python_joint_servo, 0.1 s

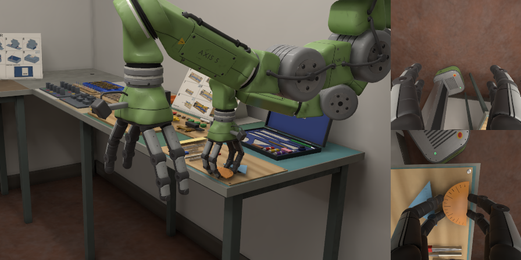R joints -20 -8 21 89 134 129 93, 417 -73 16, 0 0 -100, 49 87 0, 43, tips 18 -30 147, 18 30 147, -18 29 147, -18 -30 147. L joints 54 -18 87 46 113 155 -143, 320 531 217, 0 0 -100, 92 -38 0, 126, tips 18 74 147, 18 -74 147, -18 -74 147, -18 74 147. Torso joints 776. Base. Camera -54 1159 495, 40 -88 -26, -91 -42 3
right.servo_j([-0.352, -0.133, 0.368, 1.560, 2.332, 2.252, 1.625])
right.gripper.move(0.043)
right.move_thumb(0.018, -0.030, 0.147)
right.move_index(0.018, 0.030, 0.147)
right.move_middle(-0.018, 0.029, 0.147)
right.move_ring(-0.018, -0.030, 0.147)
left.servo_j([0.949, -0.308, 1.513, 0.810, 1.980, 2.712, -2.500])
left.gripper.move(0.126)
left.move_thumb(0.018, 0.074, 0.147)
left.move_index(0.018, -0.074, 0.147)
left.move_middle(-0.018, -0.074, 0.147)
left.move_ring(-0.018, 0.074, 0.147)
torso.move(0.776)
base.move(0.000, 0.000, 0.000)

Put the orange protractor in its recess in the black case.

right.servo_j([-0.351, -0.135, 0.375, 1.562, 2.324, 2.263, 1.616])
right.gripper.move(0.028)
right.move_thumb(0.018, -0.025, 0.146)
right.move_index(0.018, 0.024, 0.145)
right.move_middle(-0.018, 0.022, 0.145)
right.move_ring(-0.018, -0.022, 0.145)
